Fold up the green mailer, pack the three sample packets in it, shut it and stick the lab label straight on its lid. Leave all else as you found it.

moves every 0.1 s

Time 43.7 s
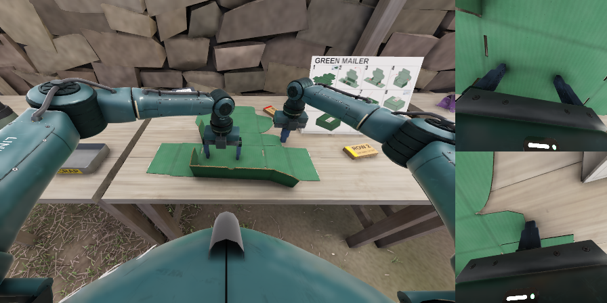C546 R560604370501600500600499494000e595548305 L497603346500600501600500495099e432535312 E500546

R488500500
R489497500
R488493500
R488490500 L500518500
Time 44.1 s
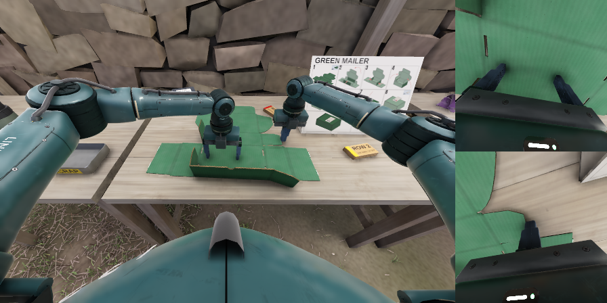C546 R560602370501600500600499494000e595548305 L497603346500600501600500495099e432535312 E500546

R487487500
R486484500499499504500
R484482500
R478481501
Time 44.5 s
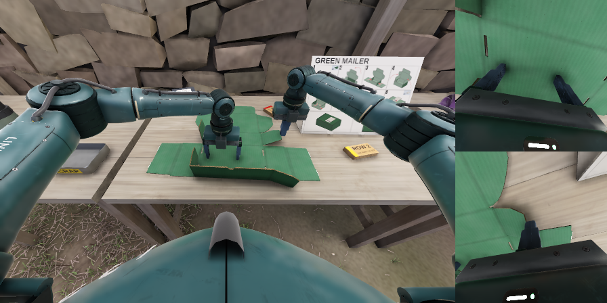C546 R557594370500600500600500494000e594545306 L497603346500600501600500495099e432535312 E500546

R472482501499498503500
R466486501
R461493501499499503500
R459503501499499503500e479499508
